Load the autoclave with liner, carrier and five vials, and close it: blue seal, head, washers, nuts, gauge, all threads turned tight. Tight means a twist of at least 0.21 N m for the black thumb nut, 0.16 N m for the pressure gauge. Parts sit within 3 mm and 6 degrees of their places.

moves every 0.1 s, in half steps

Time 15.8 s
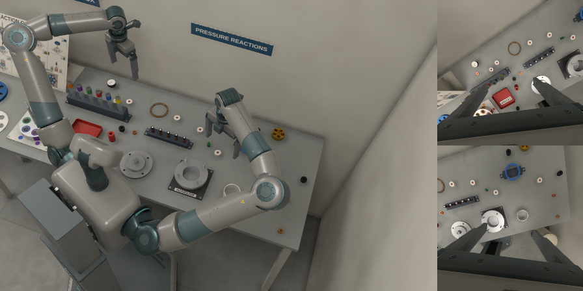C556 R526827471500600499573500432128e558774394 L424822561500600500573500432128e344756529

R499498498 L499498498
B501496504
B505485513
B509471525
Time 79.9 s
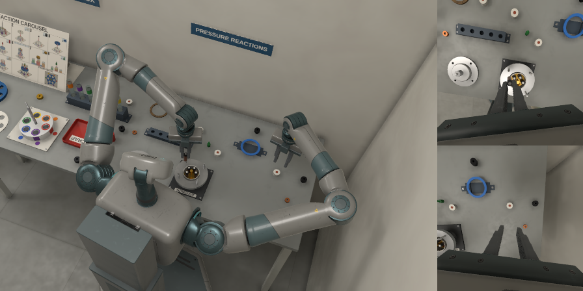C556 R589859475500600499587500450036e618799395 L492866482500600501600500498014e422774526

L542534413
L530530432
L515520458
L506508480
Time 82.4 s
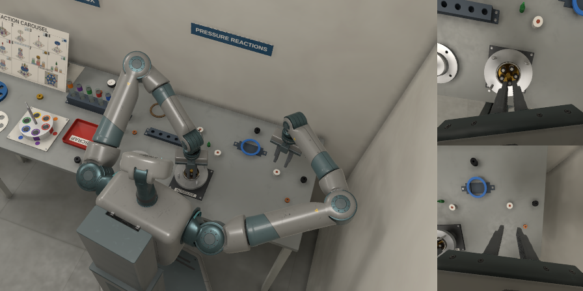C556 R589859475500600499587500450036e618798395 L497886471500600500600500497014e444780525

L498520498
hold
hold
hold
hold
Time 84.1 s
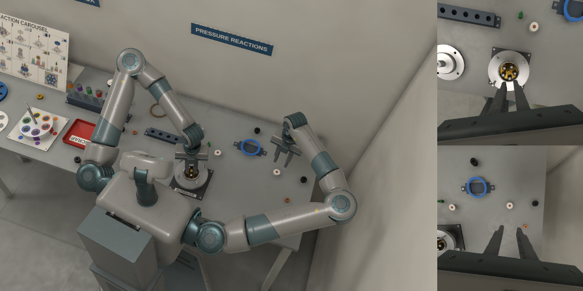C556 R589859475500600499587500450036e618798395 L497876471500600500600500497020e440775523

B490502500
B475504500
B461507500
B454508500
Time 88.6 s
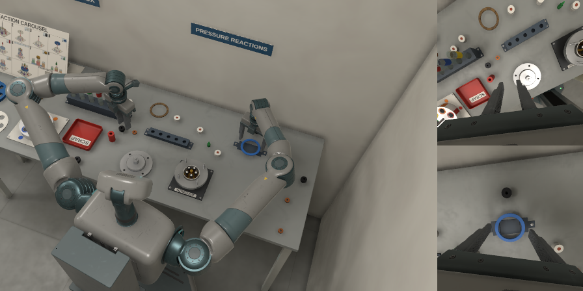C556 R566897523500600499582500443106e578818439 L425859516500600500577500436036e341799504

R503498497 L505498497
R505498495
hold
hold
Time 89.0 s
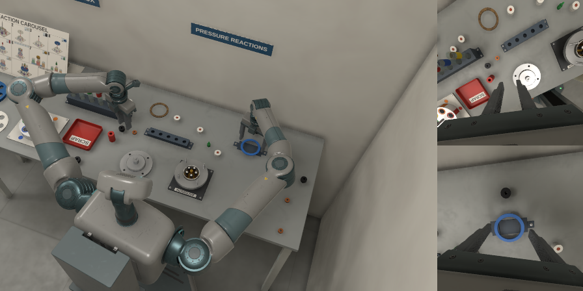C556 R567897523500600499582500443106e578818439 L425859516500600500577500436036e341799504

hold
R500498498
hold
R500502498 L505498493500498500504
R495514497 L510502479500494500500
R493526497 L517514466500490500500
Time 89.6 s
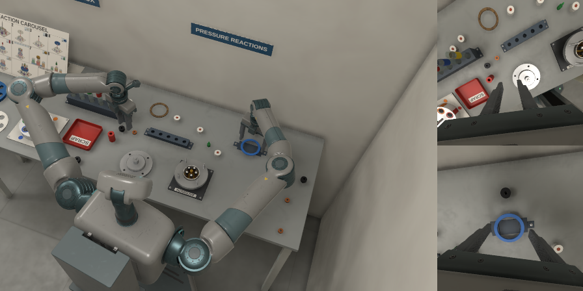C556 R567897523500600499582500443106e578818439 L426859515500600500578500437040e341799504

R495532495 L521540454500486500500
R497528497 L524566450500484500500
R499518496 L527590445500482500500e529516522
R500510498500500500481 L528602441500482500500
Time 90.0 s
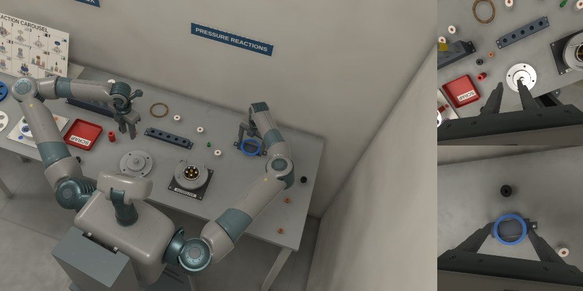C556 R566902522500600499582500443106e578821439 L429868508500600500583500444040e344800507

R500504498 L528602441500480500500
L526594443500482500500
L522578452500486498500
R499494496500500500492 L517558464500490498500
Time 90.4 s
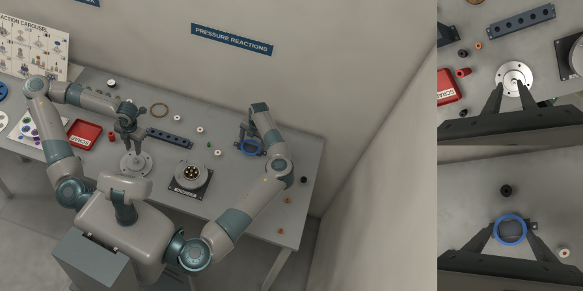C556 R566903523500600499582500443093e578821439 L434885499499600501588501453040e351804512

R497470495 L511534477500494498500
R488444490
R469422478e502450489
R446418461
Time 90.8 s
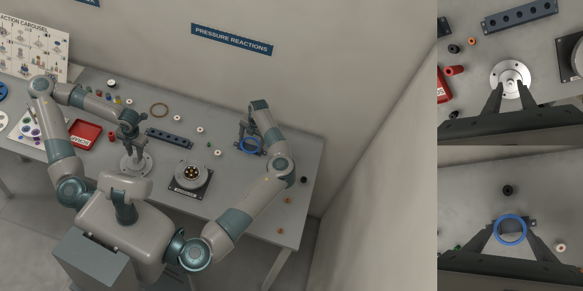C556 R564896522500600499582499443093e579817438 L435890496500600500590500456040e354806513

R420424446
R403436433
R391446426498500502500
R385452423e500456484
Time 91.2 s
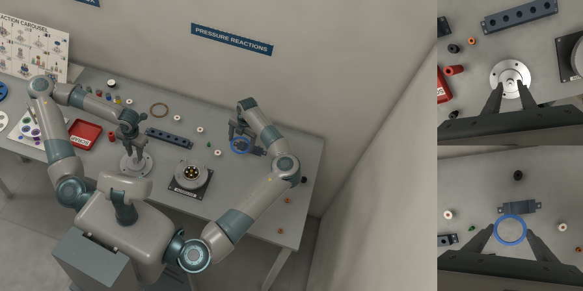C556 R549885512501600500582499443093e581807433 L435889496500600500590500456040e353806513

R382454422e494458491
R382456422e489456494
R382460422e484458500
R382468422e480462504
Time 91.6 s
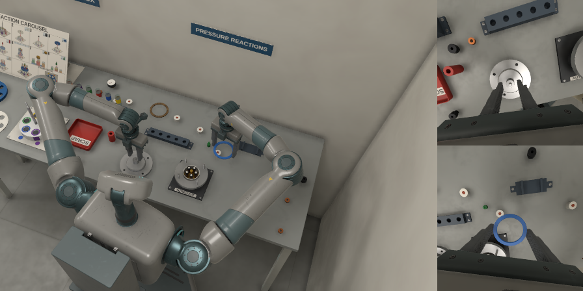C556 R530878499500600500582500443093e580799431 L435889496500600500590500456040e353806513

R380480420e472468514
R380492420e470476521
R385504423e465482526 L500498498
R394512429e462488531
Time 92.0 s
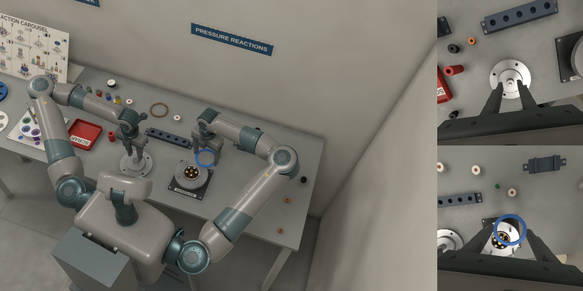C556 R510875487500600500582499443093e575793434 L435889496500600500590500456040e354806513

R413514441e465492528
R435512455e473498524
R463506473e485500514
hold
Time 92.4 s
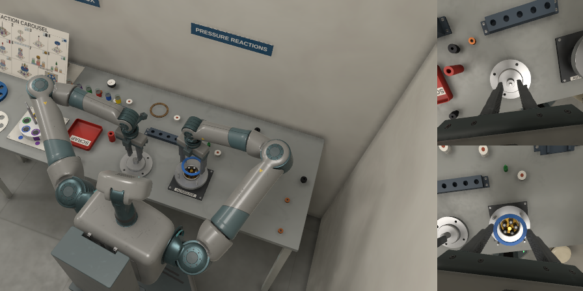C556 R498878479500600499582499443093e570792438 L435889496500600500590500456040e353806513

R497500495
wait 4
L499498496
hold
hold
L500498498
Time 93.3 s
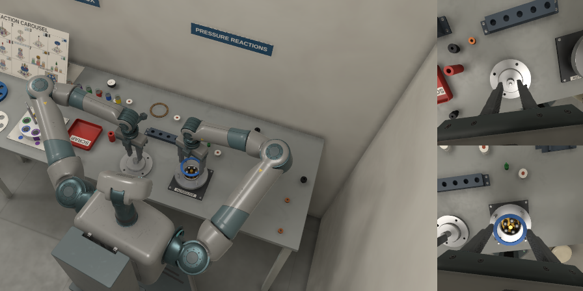C556 R497878478500600499582500443093e570792438 L435889496500600500590500456040e353806513

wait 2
R501504494
R501512494
R501526494
R501538496
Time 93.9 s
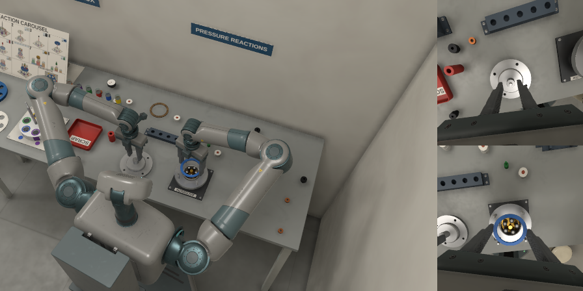C556 R497880478500600499582500443093e570793438 L435889496500600500590500456040e353806513

R501546496
R501548496
R500540498
R500530498
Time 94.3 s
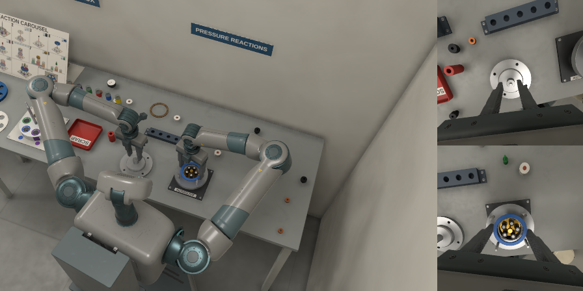C556 R497888478500600499582500443093e570798440 L435889496500600500590500456040e353806513

R502518498
hold
hold
hold
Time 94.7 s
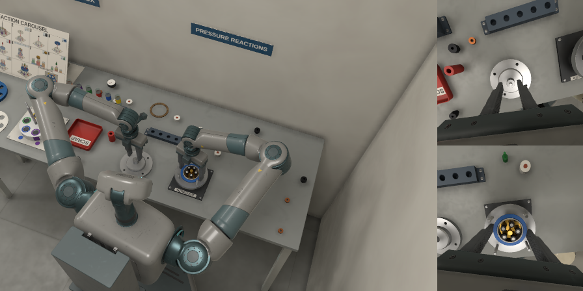C556 R497890478500600499582500443093e570799441 L435889496500600500590500456040e353806513

R500498498500500500510 L501512494
R500492498 L500526492
R503472497e500482492 L500538492e512514510
R507448496500500500482e506468482 L501538494
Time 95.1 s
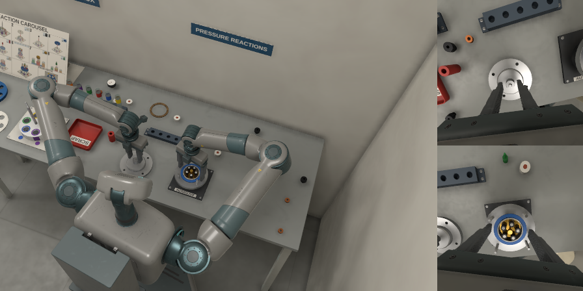C556 R497888478500600499582499443103e570799441 L435894495500600500590500456040e354808514

R521424493500502500500e513456468 L501532496
R538416487500504500469e528458453 L501524496
R564430484500506500500e548470438 L502516498
R589454478500508500483e564486427 L502508498500500500474
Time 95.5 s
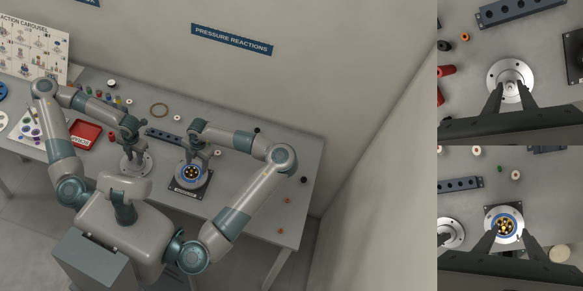C556 R504876476500600499581500441053e574791433 L435898495500600500590500456037e355810515

R611484473500510500500 L502504498
R627506470500512500482
R634518468500512500500
R636524468500512500500e577536403 L502496498
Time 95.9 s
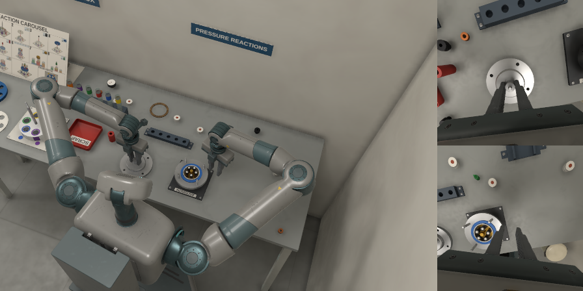C556 R525876472499600499577500436032e587794419 L435898495500600500590500456026e355810515

R636528468500512500500e569536403 L507478496
R636528468500512498500e561536405 L517454494
R634528466500514498500e555538406 L540424487500502500500
R636526466500514498500e548538410 L565404479502504500500
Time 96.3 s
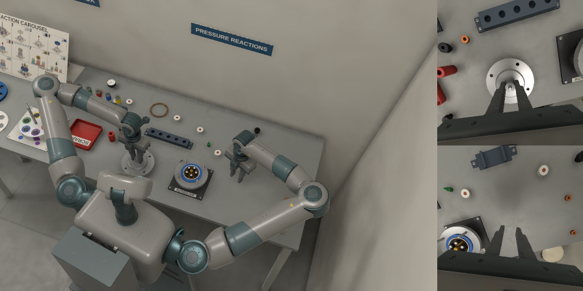C556 R548881467499600499572500431032e599800402 L438892494500600499589500455026e357807515

R636528466502514498500e542538411 L586390473502506500500
R638528467502512498500e536538414 L602394469502508500500
R636530468500512498500e530538422 L608400470502508500500
R634530468500512500500e525538427 L612410467502508498500
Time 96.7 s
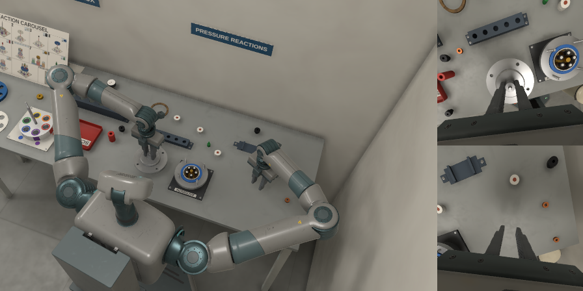C556 R571886462499600499567500426032e605806386 L455877490499600500587501452026e374795517

R632534469500512500500e520538434 L613422467502508498500
R628538470502512498500e516532441 L617434464500508498500
R622544469502512498500 L623456463500508500500
R613546473502512498500 L625478462500508500500
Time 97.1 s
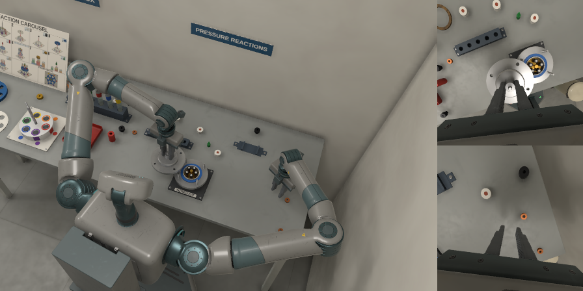C556 R593893457499600500561501421032e608812375 L475868484499600500585500448026e395786516

R593542477500510498500 L621498465502508500500
R570536483 L614506467502508498500
R541520489500504498500 L594506473
R517508494 L571504478500506498500
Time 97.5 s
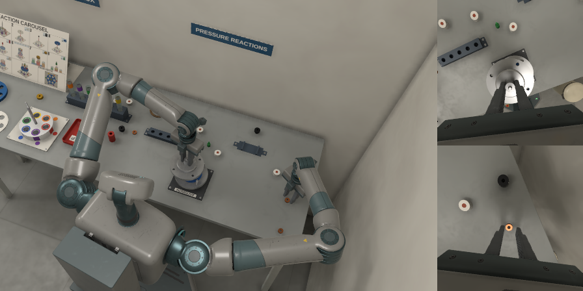C556 R605899454499600499558500419032e610817371 L494870479499600500583501444026e417786514

L542498487
hold
hold
hold
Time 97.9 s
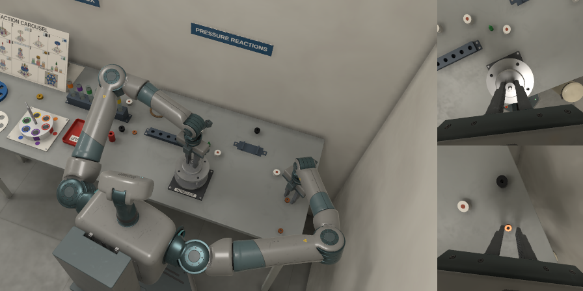C556 R605899454499600499558500419032e610817370 L498871478500600500582500443026e423787513

hold
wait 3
R494494499 L494488499
R492494500
hold
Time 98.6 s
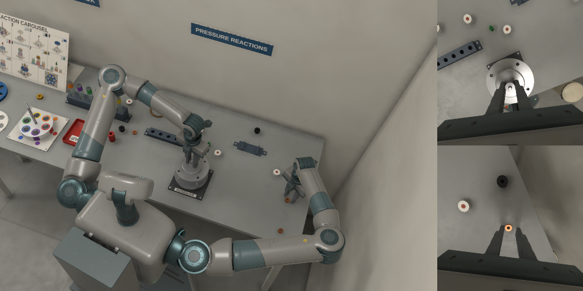C556 R604899454499600499558500419032e610817370 L498871478500600500582500443026e422787513

hold
hold
L496492499500498500500
L496496499
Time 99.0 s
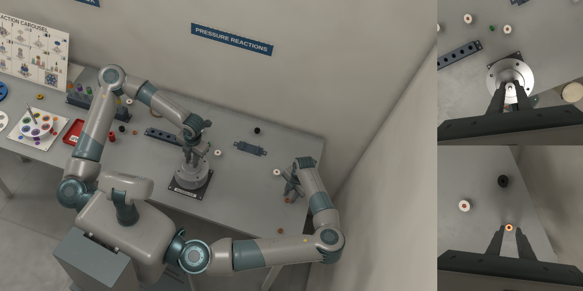C556 R604899454499600499558500419032e610817371 L497871478500600500582500443026e422787513

L496500499
L496500499e502500500
L496502499e504504501
L496508499e505510503
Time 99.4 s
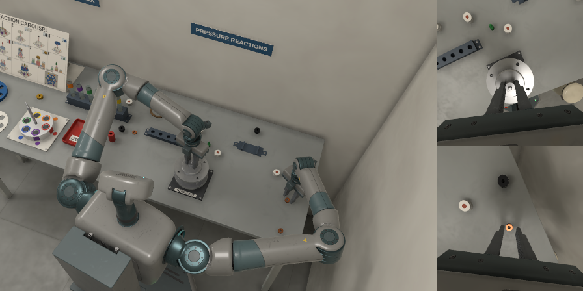C556 R604899454499600499558500419032e610817371 L497873478500600500583500444026e422788514

L497524497e510520506
L498540498e512526508
L498536498e511524506
L498522498e507516505
